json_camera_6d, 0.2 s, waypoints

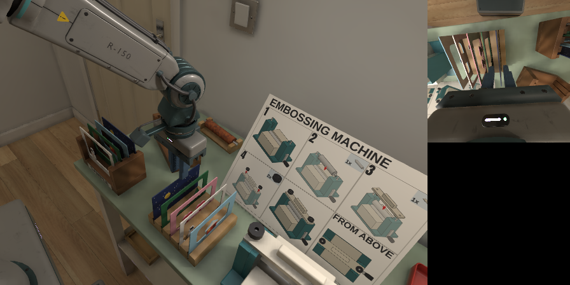R -79 62 599, -9 74 67, -74 -50 45, 20. Camera 608, 8 -74 -66
{"arm": {"position": [-0.079, 0.062, 0.599], "rotation": [-0.671, 0.449, -0.589, -0.735, -0.504, 0.454], "gripper": 0.020}}

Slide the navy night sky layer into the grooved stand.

{"arm": {"position": [-0.079, 0.067, 0.603], "rotation": [-0.672, 0.452, -0.587, -0.735, -0.503, 0.455], "gripper": 0.020}}
